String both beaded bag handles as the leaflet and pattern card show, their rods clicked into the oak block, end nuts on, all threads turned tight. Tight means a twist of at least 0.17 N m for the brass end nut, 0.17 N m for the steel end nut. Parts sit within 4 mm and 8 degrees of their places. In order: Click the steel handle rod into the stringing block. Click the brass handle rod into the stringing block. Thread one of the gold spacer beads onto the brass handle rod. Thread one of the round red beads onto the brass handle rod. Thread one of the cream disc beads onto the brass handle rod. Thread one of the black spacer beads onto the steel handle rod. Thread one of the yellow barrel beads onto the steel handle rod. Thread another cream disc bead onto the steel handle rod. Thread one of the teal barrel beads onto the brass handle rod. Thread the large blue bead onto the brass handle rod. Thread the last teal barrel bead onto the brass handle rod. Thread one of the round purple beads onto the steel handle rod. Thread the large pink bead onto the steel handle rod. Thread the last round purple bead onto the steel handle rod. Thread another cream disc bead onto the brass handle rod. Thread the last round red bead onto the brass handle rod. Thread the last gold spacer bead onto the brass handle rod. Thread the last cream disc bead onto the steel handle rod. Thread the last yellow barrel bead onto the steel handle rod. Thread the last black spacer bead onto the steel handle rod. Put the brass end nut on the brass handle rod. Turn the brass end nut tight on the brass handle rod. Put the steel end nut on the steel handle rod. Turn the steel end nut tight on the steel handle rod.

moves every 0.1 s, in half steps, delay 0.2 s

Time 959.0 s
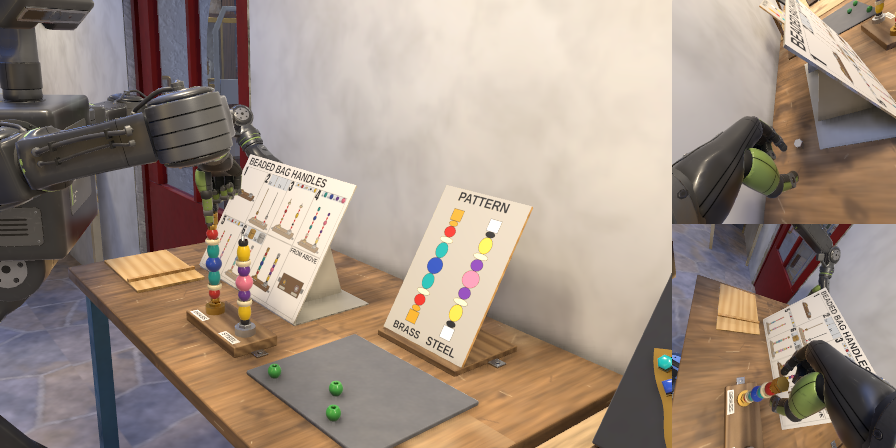C516 R442582548500600500493500600020t515522625i515571625m507544574r490540566l479539560e454528449 L453605671495600492416500554020t515477624i515428625m506457574r490460567l478461560e368549661

R498498498500412500500e521546550
R496500499500404500500
R496500499502400500500e516530579
R497498496502400500500
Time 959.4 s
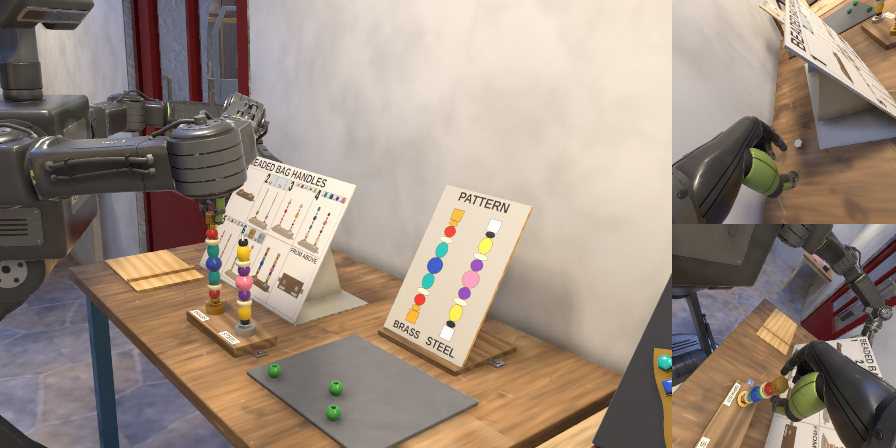C516 R442582548500600500435500576020t515522625i515571625m507544574r490540566l479539560e458539455 L453605671495600493416500554020t515477624i515428625m506457574r490460567l478461560e368548661

R497498496500400500500e504506594
R497498496500408498500 Le502502500
R497498496500424498500
R499498496500446498500
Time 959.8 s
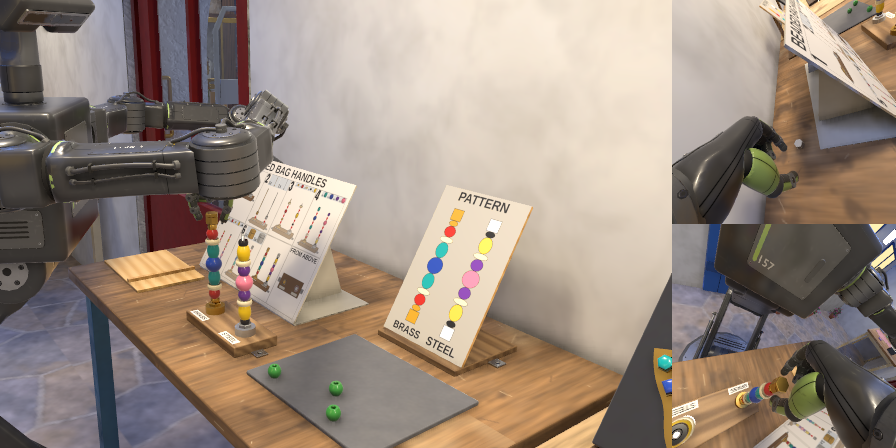C516 R441583548499600500401499511020t515522625i515571625m507544574r490540566l479539560e460544473 L453605671495600493416500554020t515477624i515428625m506457574r490460567l478461560e368549661

R499502496498476498500
R499498496
hold
hold
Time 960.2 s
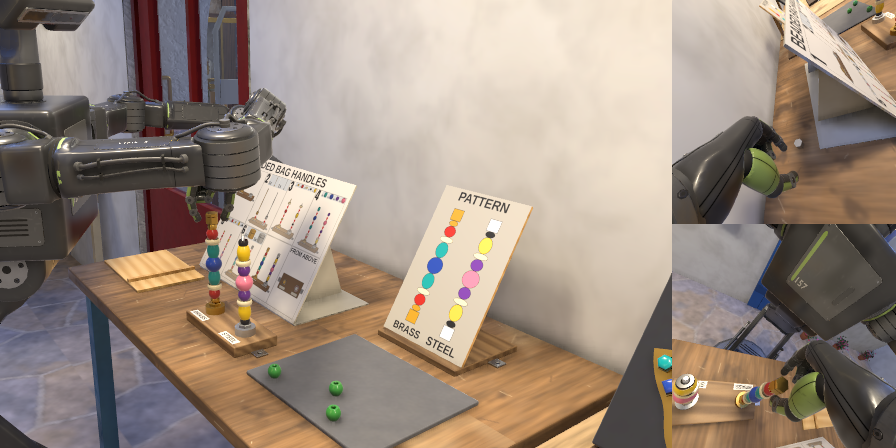C516 R441582548499600500402499479020t515522625i515571625m507544574r490540566l479539560e460544483 L453605671495600493416500554020t515477624i515428625m506457574r490460567l478461560e368549661

hold
Rt500505500i500495500
hold
Rt500505500i500495500
Rt500505500i500495500
Rt500505500i500495500
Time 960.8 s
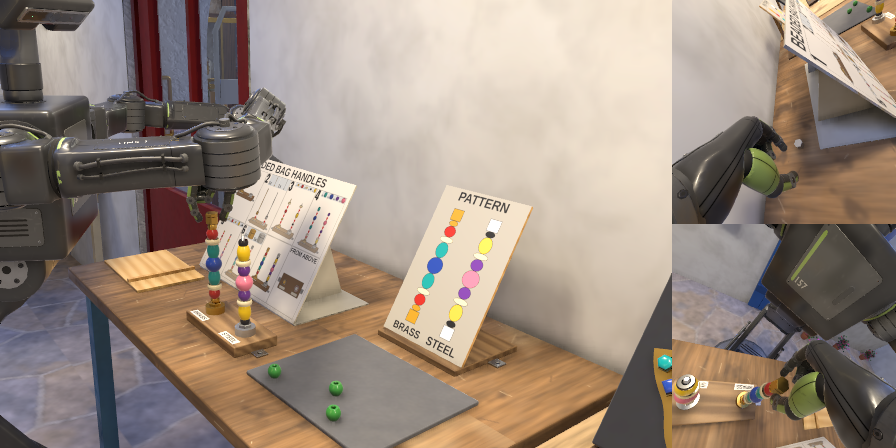C516 R441582548500600500402500479015t515526625i515568626m507544574r490540566l479539560e460543484 L453605671495600493416500554020t515477624i515428625m506457574r490460567l478461560e368549661

Rt500500499i500495500
Ri500494500
Rt500507498i500495498
Rt501514497i502491496m500500497r500500498l500500498
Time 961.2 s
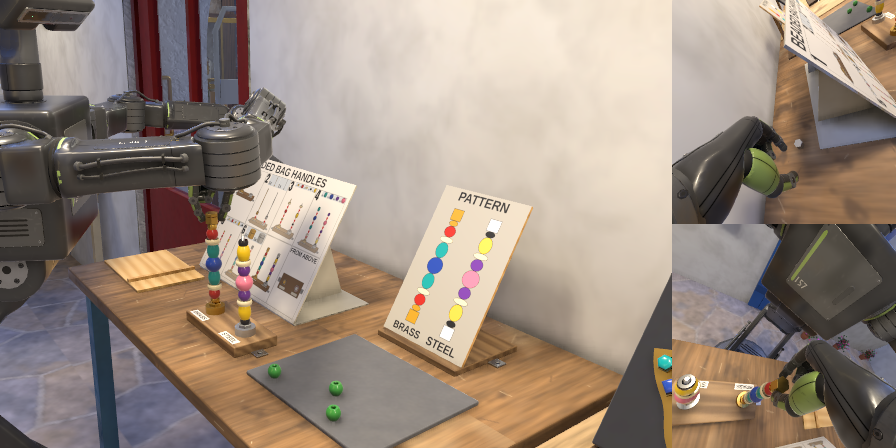C516 R442582548500600500402500479011t515528625i515563626m507544574r490540566l479539560e460543484 L453605671495600493416500554020t515477624i515428625m506457574r490460567l478461560e368549661

Rt501518496i502487495r500500497l501500497
R498498498500502500500m500500497r500500497
R498498498500522500500t501515496m500500497r500500497l501501497
R498498498502548500500m500500497r500500497
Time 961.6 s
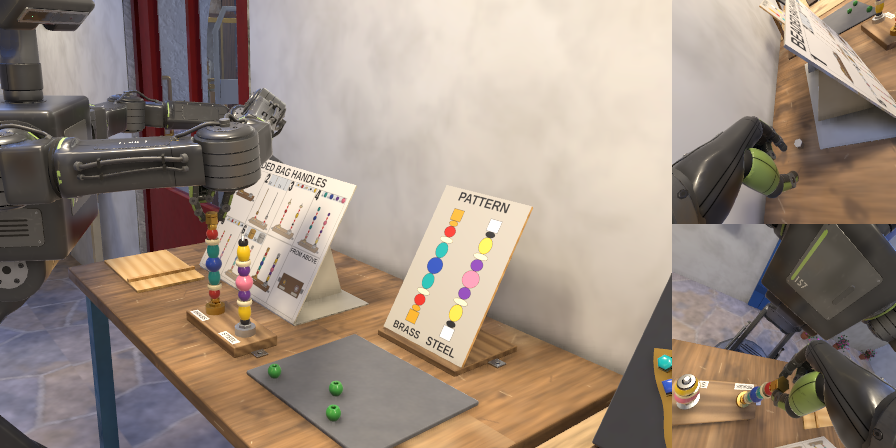C516 R442583548500600499402500479008t515530624i515562625m507544572r490540563l479539557e460543484 L453605671495600493416500554020t515477624i515428625m506457574r490460567l478461560e368549661

R498498498502572500500m500500497r500500497l500500498
R498498498500590500500m500500497r500500497l500500498e500492425
R498498498500596500500
R500498500500600500500m500500497r500501498l500501498
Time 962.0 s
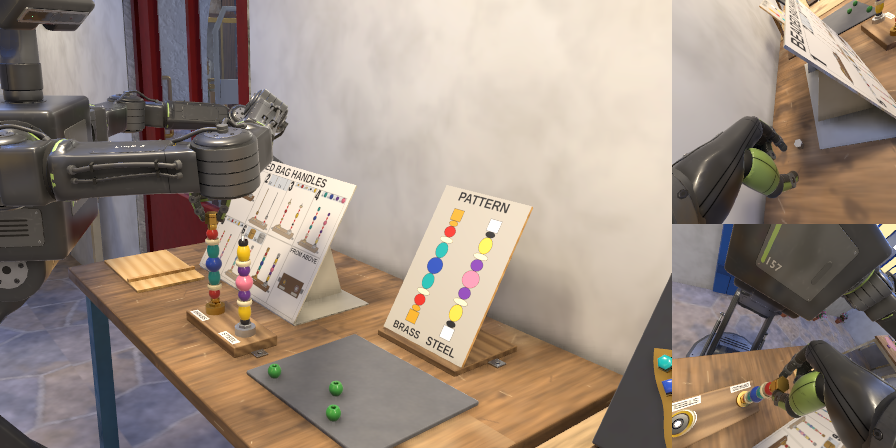C516 R442583548500600500402500521008t514530624i515562625m507544568r490540560l479540554e461544475 L453605671495600493416500554020t515477624i515428625m506457574r490460567l478461560e368549661

R500498500500600500500e484470425
R500498498500598500500m500500497r499501498l500501498
R500498498502590500500e477442451
R500498498502582500500e476428469
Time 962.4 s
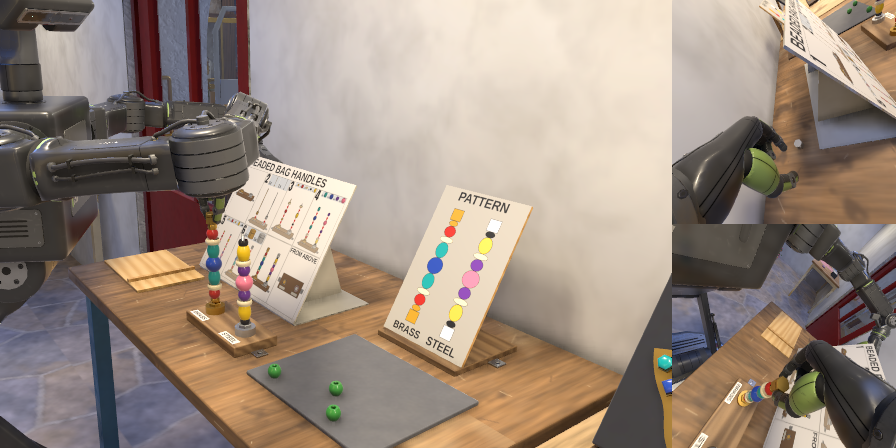C516 R442582548500600499452501587008t514530624i515562625m507544564r490541557l479541552e457537454 L453605671495600493416500554020t515477624i515428625m506457574r490460567l478461560e368549661

R500498498502578500500t503515496m500501499r500502499
R500498498500572500500
R500498498500570500500
R499500496500574500500e501484524
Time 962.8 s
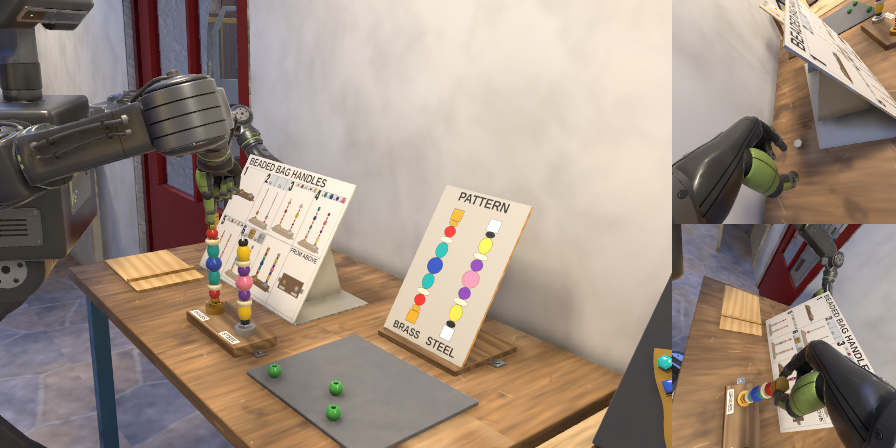C516 R442582548500600500502500600008t514530624i515562625m507545563r490542556l478541551e453525449 L453605671495600492416500554020t515477624i515428625m506457574r490460567l478461560e369549661

R499500496500582500500e519520538
R501500496500588500500
R501500496498594500500
R499500496498598498500
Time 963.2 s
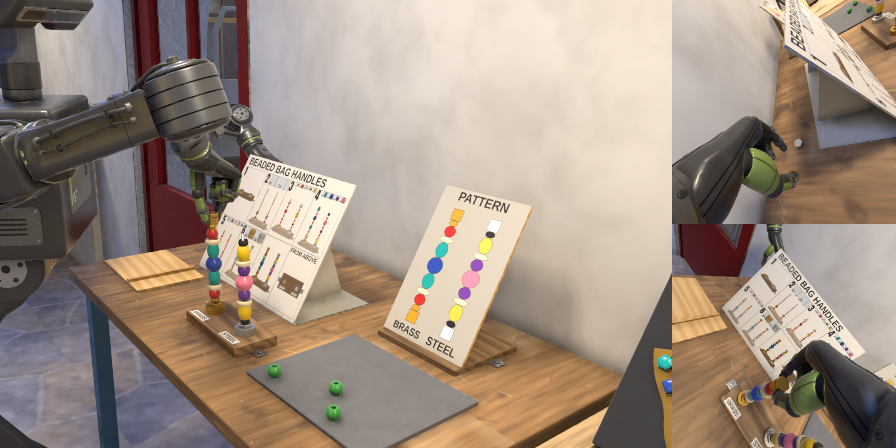C516 R442582548500600500557500582008t515531624i515562625m507545563r490543556l478541551e453521454 L453605671495600493416500554020t515477624i515428625m506457574r490460567l478461560e369548661

R499498496498600498500
R499498496498600500500e482466607
R499498496498600500500e475468602
R499498496498600498500
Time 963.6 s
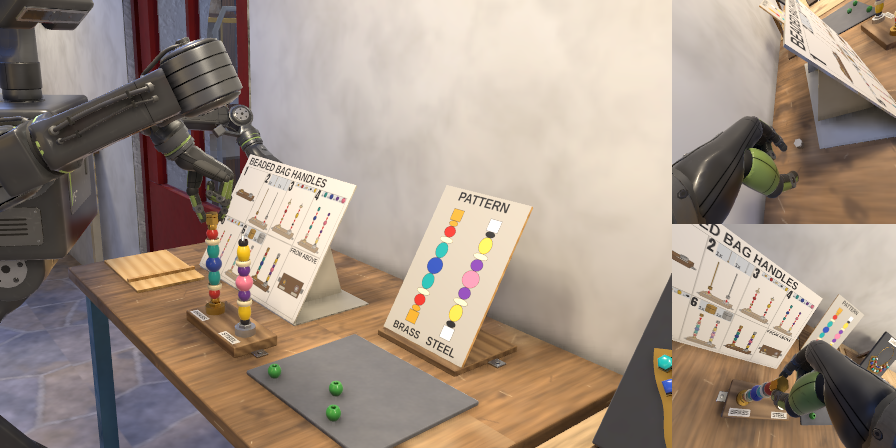C516 R442582548500600500598500522008t516530624i515562625m507545563r490543556l478541551e454515473 L453605671495600493416500554020t515477624i515428625m506457574r490460567l478461560e369548661

R499498496500600498500e488512578
R497498496500594498500
R497498496500580500500
R497498496500558500500
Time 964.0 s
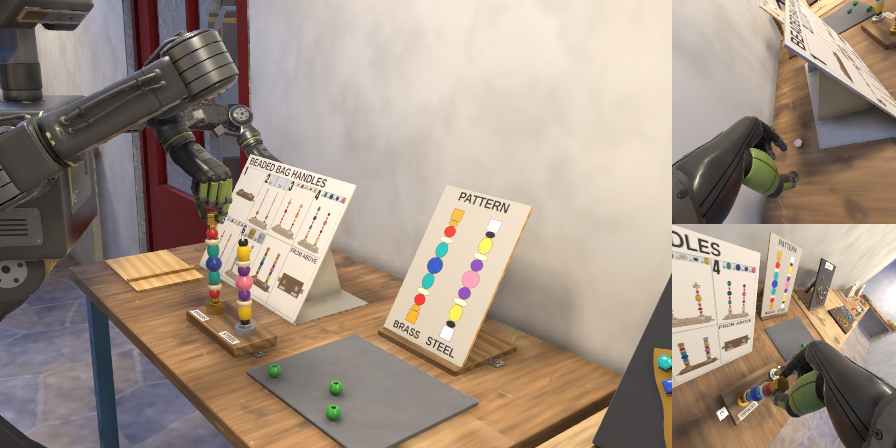C516 R442582548500600500581500442009t515530624i515562625m507545563r490543556l478541551e449513495 L453605671495600493416500554020t515477624i515428625m506457574r490460567l478461560e368549661

R497498496500528500500
R497498496500508500500
hold
hold
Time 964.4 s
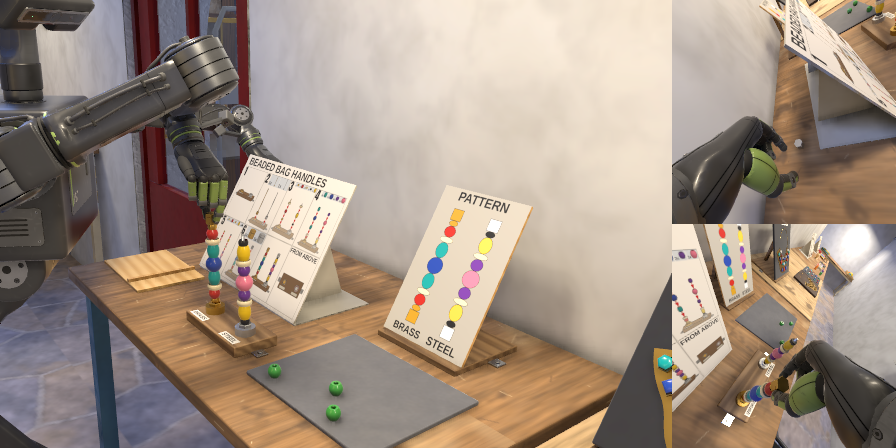C516 R442583548500600500563500422009t515530624i515562625m507545563r490543556l478541551e449514498 L453605671495600493416500554020t515477624i515428625m506457574r490460567l478461560e368549661

R499496496t501510497i501491497
R499496496500494500500t500502500i500498500
R499496496500474500500t500499500i500502500
R499496496500450500500t500497500i500504500
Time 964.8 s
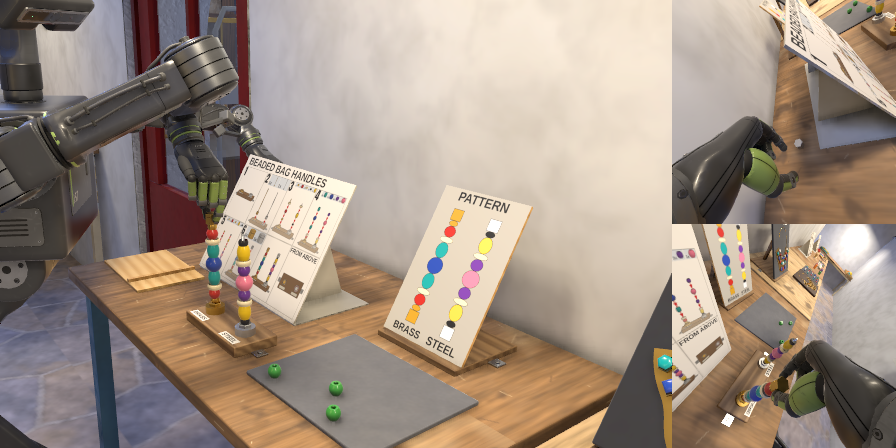C516 R442582548500600500563500422009t515529625i515562625m507545563r490543556l478541551e449514499 L453605671495600493416500554020t515477624i515428625m506457574r490460567l478461560e368549661

R500498498500426500500t500495500i500507500m500500501r500500501l500500501
R500498498502408500500t499494499i500508500m500499505r500500503l500500503e498470452
R498498498502402502500t499495499m500499506r500499503l500499503e500468436
R498498498500402502500t500498500m499500506r500498506l501498505e516506423
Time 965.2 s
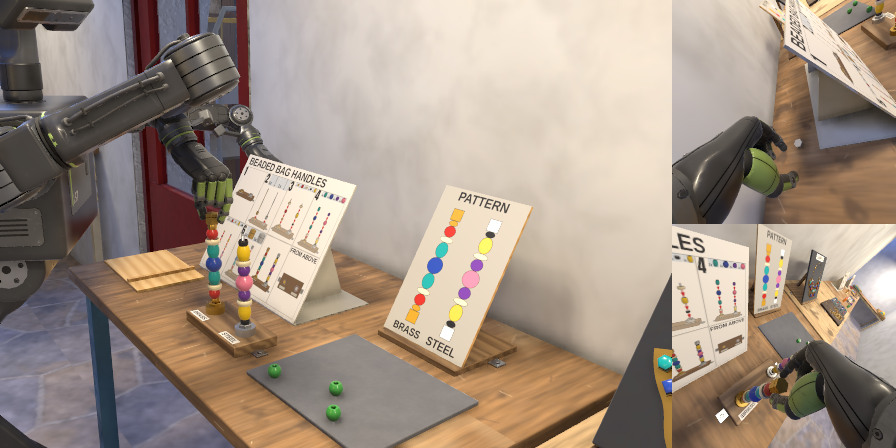C516 R442582548500600500590500457017t515524625i515567625m507545563r490543556l478541552e450514494 L453605671495600492416500554020t515477624i515428625m506457574r490460567l478461560e368549661

R498500498502402500500m499500506r500499504l500499503
R498500498502402500500t500501500m500499505r500500504l500500503
R498498500502404502500t500501500m500499504r500500502l500500502
R498498500502404502500t500501500r500500502e505538404
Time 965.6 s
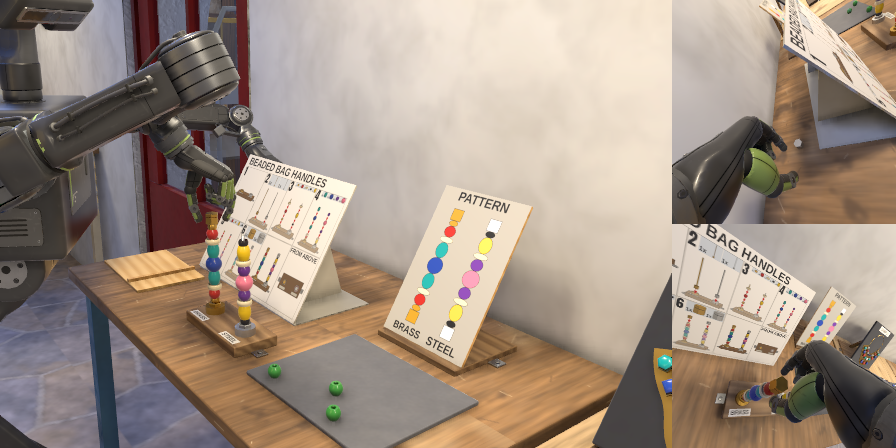C516 R442582548500600500595500531022t515521625i515572625m506544571r490541562l478540556e452513476 L453605671495600493416500554020t515477624i515428625m506457574r490460567l478461560e368549661

R498498498502406500500r500500502l501500501
R496500499502410502500l501500501e489516435
R498500500502416502500r500499501e486496455
R500496500502424502500r500499501
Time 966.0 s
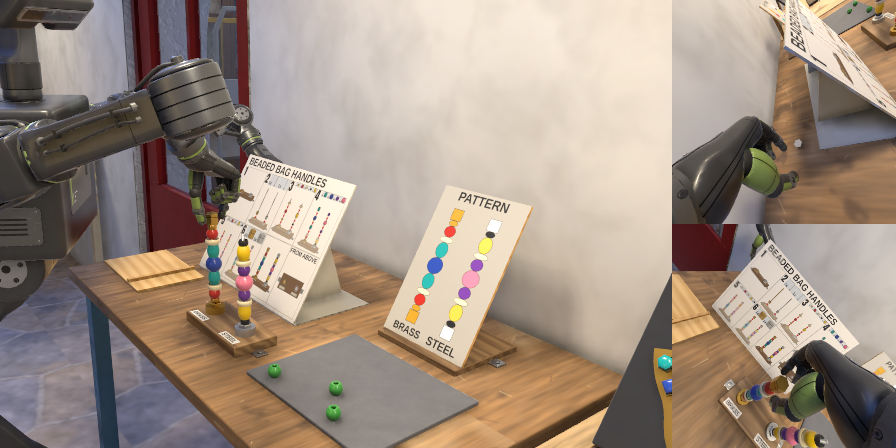C516 R442583548500600499543501590020t515522625i515572625m506543574r490541565l479540559e453521453 L453605671495600493416500554020t515477624i515428625m506457574r490460567l478461560e368549661

R500496500502426502500
R500498498502426502500
R500498498502424500500
R498498498502420500500
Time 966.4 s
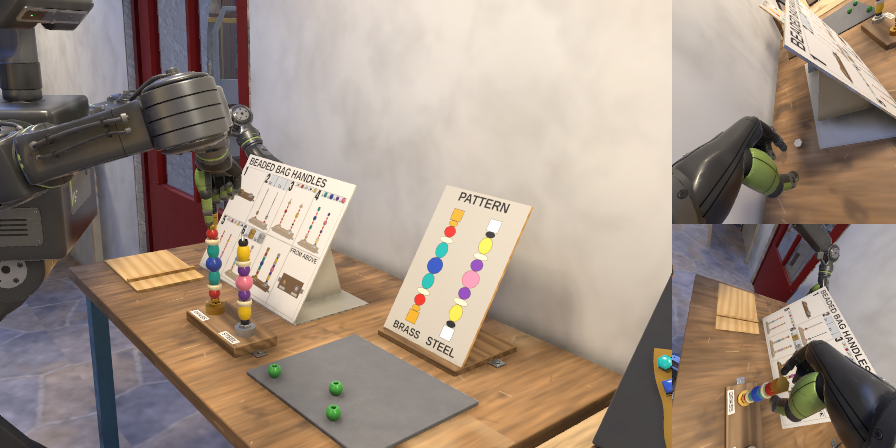C516 R442582548500600499487501599020t515522625i515572625m506543574r490540566l479540559e454528449 L453605671495600492416500554020t515477624i515428625m506457574r490460567l478461560e368549661

R496500499500410500500e523550551
R496500499500402500500
R496498499502400500500
R497498496502402500500e512520589
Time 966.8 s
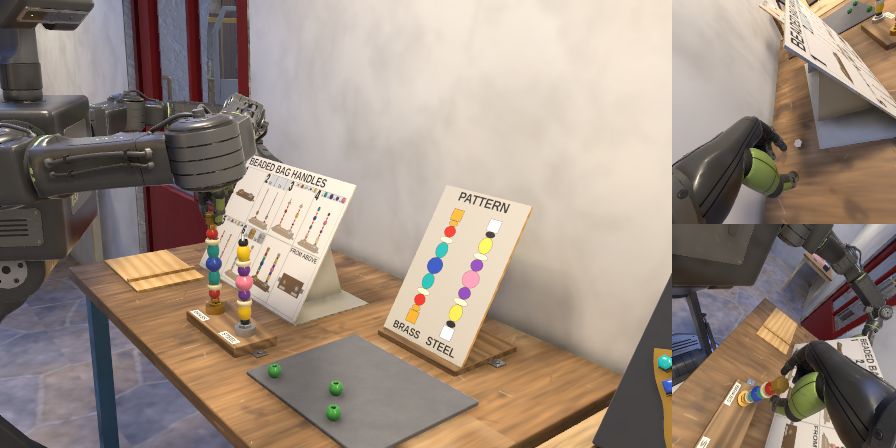C516 R442583548500600500428500570020t515522625i515572625m506543574r490540566l479540559e459539459 L453605671495600493416500554020t515477624i515428625m506457574r490460567l478461560e368549661

R499498496500402500500
R497498496500410498500e501504587
R497498496500426498500
R499500496500450498500
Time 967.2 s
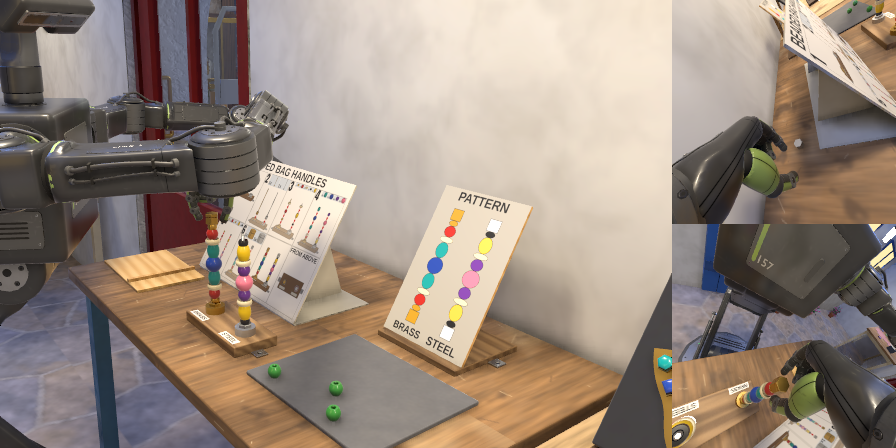C516 R441582548499600501401499512020t515522625i515572625m506543574r490540566l479540559e460543473 L453605671495600493416500554020t515477624i515428625m506457574r490460567l478461560e368550661

hold
R498498498498496498500
hold
hold
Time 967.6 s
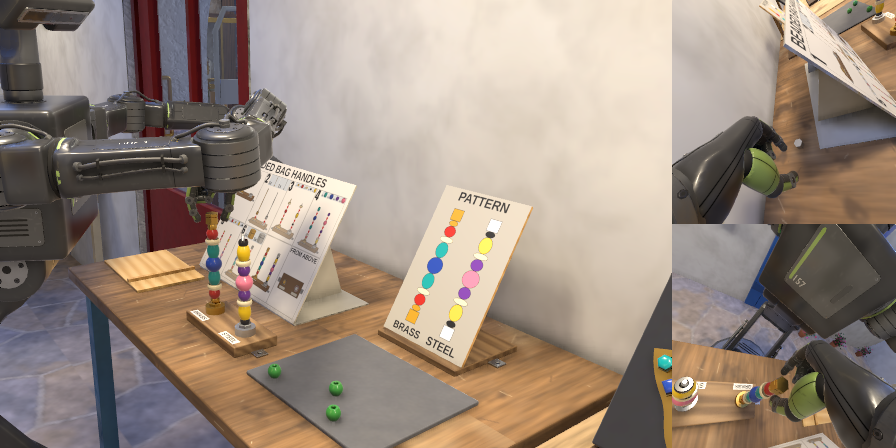C516 R441583548500600500402500482020t515522625i515572625m506543574r490540566l479540559e460544482 L453605671495600493416500554020t515477624i515428625m506457574r490460567l478461560e368549661

Rt500505500i500495500
hold
Rt500505500i500495500
Rt500505500i500495500
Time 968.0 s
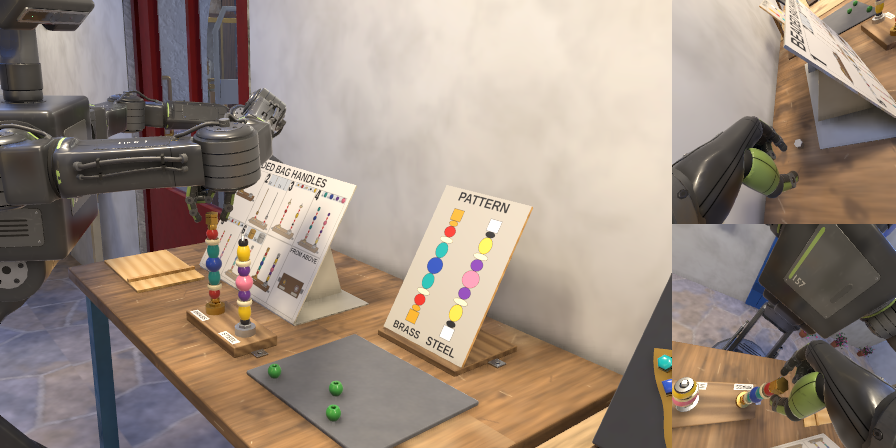C516 R441583548500600500402500482017t515525625i515570625m506543574r490540566l479540559e460543483 L453605671495600493416500554020t515477624i515428625m506457574r490460567l478461560e368549661

Rt500505500i500495500
Rt499500500i500495500
Rt500499500i500495500
Rt500504499i500497499
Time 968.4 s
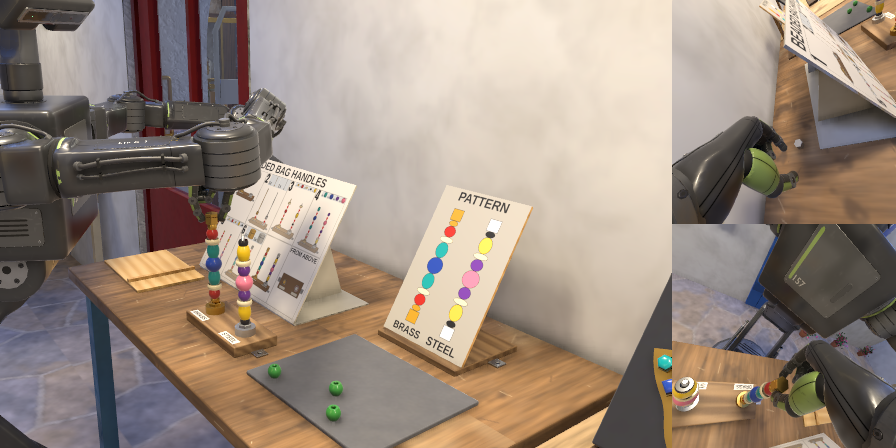C516 R442583548500600500402500482010t515528625i516564626m506543574r490540566l479540559e460543483 L453605671495600493416500554020t515477624i515428625m506457574r490460567l478461560e368549661

Rt501511498i501493498m500500499r500500499l500500499
Rt501517496i501489496m500500497r500500497l500500497
R499500496500514500500t501517495i502487496
R497498496500538500500i502487495m500500497r500500497e502494471
R498498498502562500500m500500497r500500497l501501498
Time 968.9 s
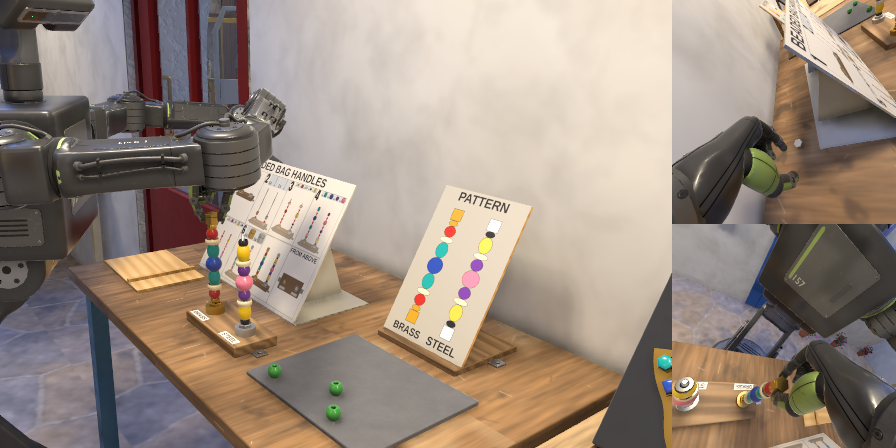C516 R442583548500600499401500483008t515530625i515562625m506544572r490540564l479540557e460543483 L453605671495600493416500554020t515477624i515428625m506457574r490460567l478461560e368549661

R498498498502582500500m500500497r500500497l501501498
R500498498500594500500i502487496m500500497r500500497l500501498e497492416
R500498498500598500500
R500498500500598500500t503515496m500500497r500501497l500500498e484466425
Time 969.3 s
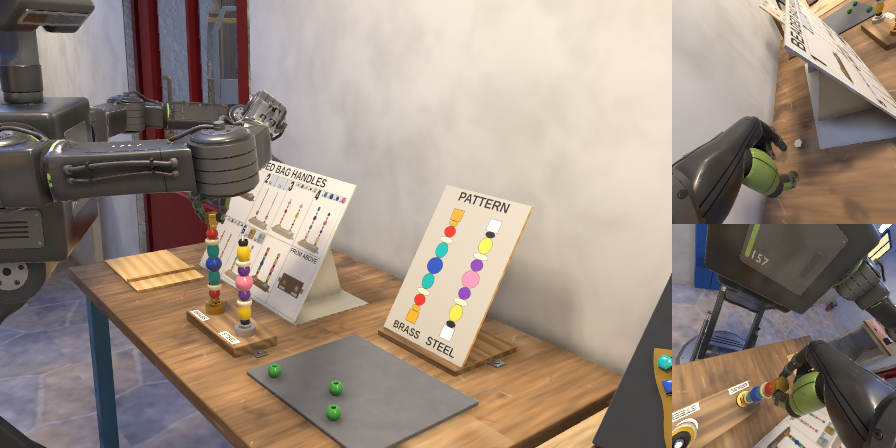C516 R442583548500600500406500535008t514530624i515562625m506544569r490540561l479540554e460543471 L453605671495600493416500554020t515477624i515428625m506457574r490460567l478461560e368549661

R500498498500598500500
R500498498500594500500m500500497l500501498
R500498498502584500500m500500497r499501499e474426469
R500498498502576500500
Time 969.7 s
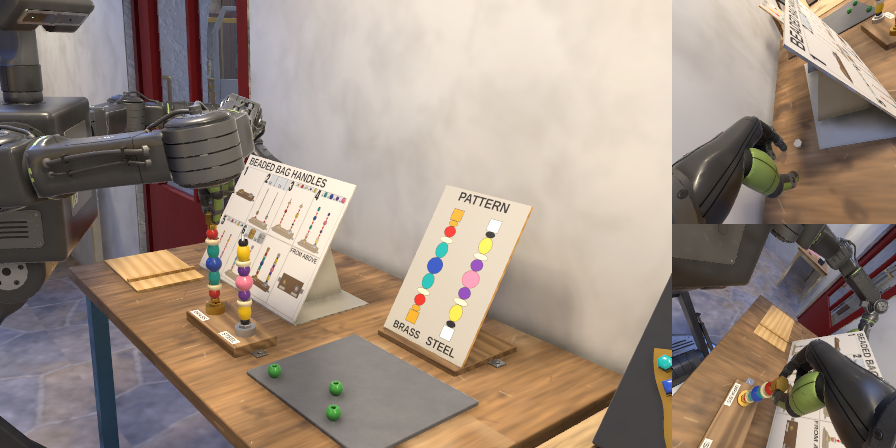C516 R442583548500600499455501589008t514530624i515562625m506544566r490541558l479541552e457536454 L453605671495600493416500554020t515477624i515428625m506457574r490460567l478461560e368549661

R500498498500572500500
R500498498500570500500m500501499r500501499l500500499
R497500496500570500500e495474521
R499500496498576500500e516518530
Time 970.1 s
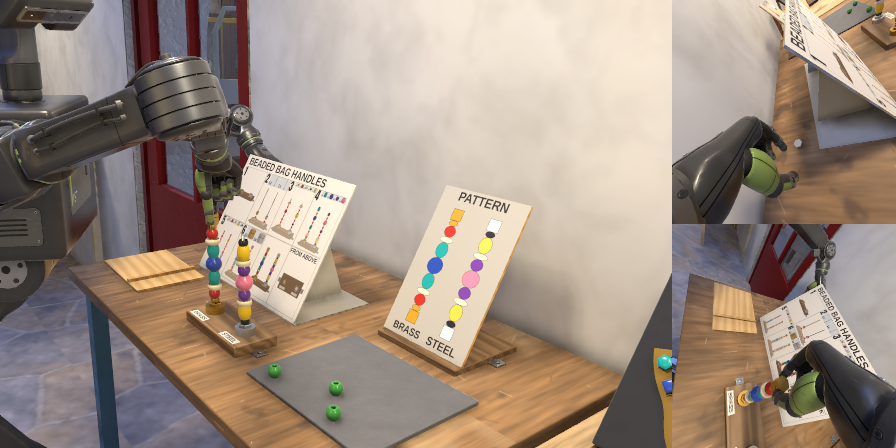C516 R442583548500600500511500599008t514530624i515562625m507544563r490542557l478542551e452520450 L453605671495600492416500554020t515477624i515428625m506457574r490460567l478461560e369549661

R501500496498588500500e519512552
R499500496500594498500
R499498496498598498500
R499498496498600500500
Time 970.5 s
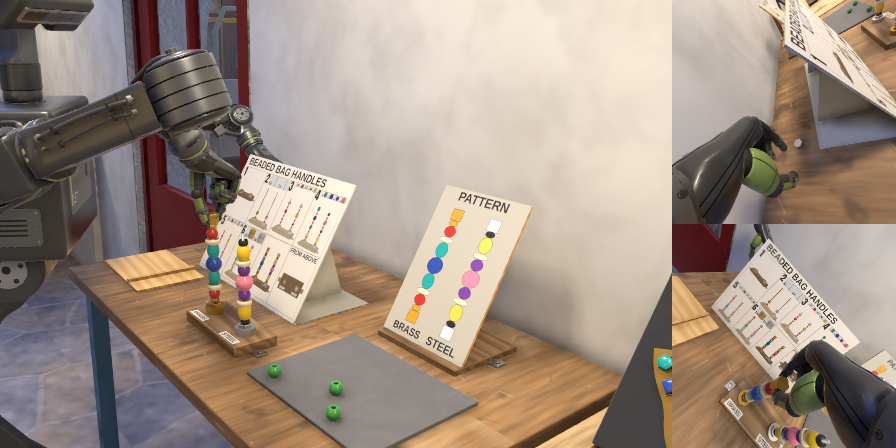C516 R442583548499600500566500575008t515530624i515562625m507545562r490542556l478542551e453518456 L453605671495600493416500554020t515477624i515428625m506457574r490460567l478461560e369549661

R499498496498598498500e486466609
R499498496498598498500
R499498496500598498500
R497498496500600498500e492516580
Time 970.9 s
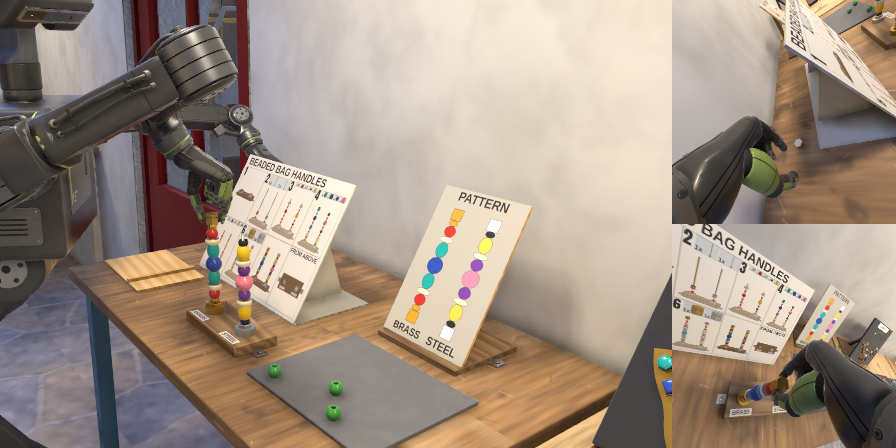C516 R442583548500600500599500510008t515530625i515562625m507545562r490542556l478542551e451511477 L453605671495600493416500554020t515477624i515428625m506457574r490460567l478461560e368549661

R497498496500598500500
R497498496498584500500e497522551
R497498496498568500500
R497498496500540500500
